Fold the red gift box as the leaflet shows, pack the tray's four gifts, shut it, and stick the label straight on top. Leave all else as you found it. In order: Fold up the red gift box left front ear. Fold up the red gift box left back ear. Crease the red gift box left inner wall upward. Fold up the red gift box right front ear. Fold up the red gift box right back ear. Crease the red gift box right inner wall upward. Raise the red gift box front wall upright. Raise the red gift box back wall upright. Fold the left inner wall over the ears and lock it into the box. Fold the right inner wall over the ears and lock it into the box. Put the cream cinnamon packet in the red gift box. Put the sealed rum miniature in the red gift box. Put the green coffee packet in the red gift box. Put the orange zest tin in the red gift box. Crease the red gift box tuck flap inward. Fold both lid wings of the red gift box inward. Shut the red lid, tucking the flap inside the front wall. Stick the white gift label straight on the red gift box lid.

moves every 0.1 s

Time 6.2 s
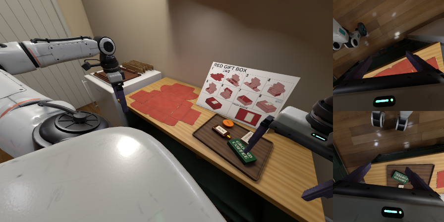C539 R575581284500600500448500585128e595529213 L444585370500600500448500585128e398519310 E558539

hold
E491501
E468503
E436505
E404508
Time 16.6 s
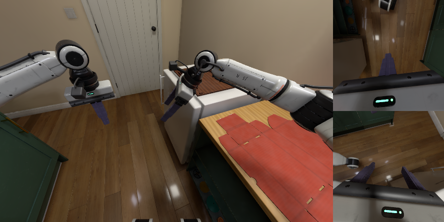C544 R500590344451587507514500599100e592545295 L438591328496600500411496454000e386541279 E500544

B500500493
B500500484
B502500474
R501501501 L501500501 B502500465
L501500500500501500500 B503500456
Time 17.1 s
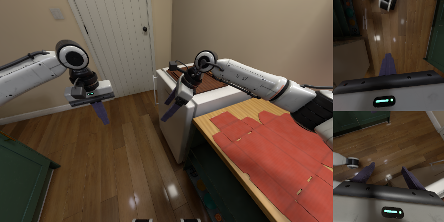C544 R500590344451587507514500599100e592545295 L438591328496600500411496454000e386541279 E500543

R501500500 B503500448
B504500441
R501500500 L501500501 B504500436
B504500431
B504499426
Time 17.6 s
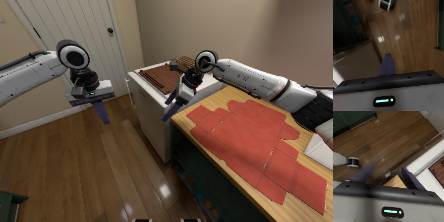C544 R500590344451587507514500599100e593545294 L438591329496600500411496455000e386541280 E500543

B505499422
R501500500 B505500421
B504500421
B504500421
B504500422
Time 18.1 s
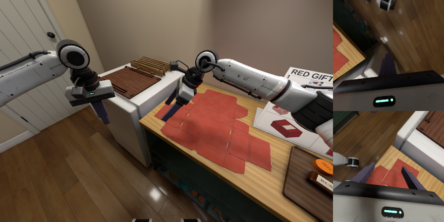C544 R500590344450587507514500599100e593545295 L438591329496600500411496455000e386541280 E500543

B504500425
B504499430
B504499435
B504500440
R499500500 B503500447
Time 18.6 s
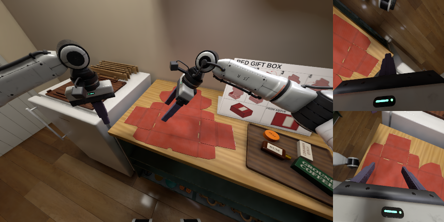C544 R500590344450587507514500599100e593545294 L438591329496600500411496455000e386541280 E500543

B502500455
L499500499 B502500464
R499500500 B502500473
B501500482
B500500491
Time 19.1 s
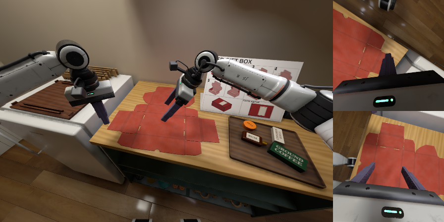C544 R500590344450587507514500599100e592545295 L438591328496600500411496455000e386541279 E500543

L499500499
R499500500
L500500500
hold
hold
hold
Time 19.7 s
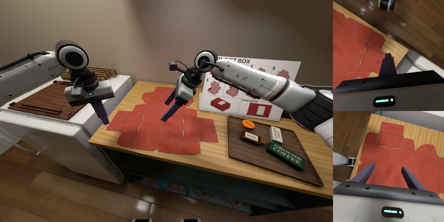C544 R500590344451587507514500599100e592545295 L438591328496600500411496455000e386541279 E500543

R502518499 L502518500
R504536499 L503536499
R504543499 L504542499
R503537499 L504537499
R503524499 L502524499
